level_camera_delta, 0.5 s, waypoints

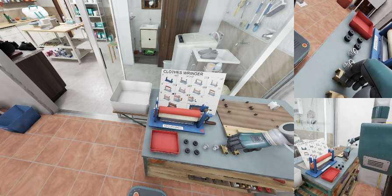R 492 594 183, 0 100 1, -99 0 13, 56, tips 15 11 124, 21 82 125, 4 82 125, -12 82 122, -28 84 110. Base. Camera 637, 0 72 69, 100 0 0

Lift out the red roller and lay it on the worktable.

R436352550494564487501t500500500i500500500m500500500r500501500l500501499 B500500500
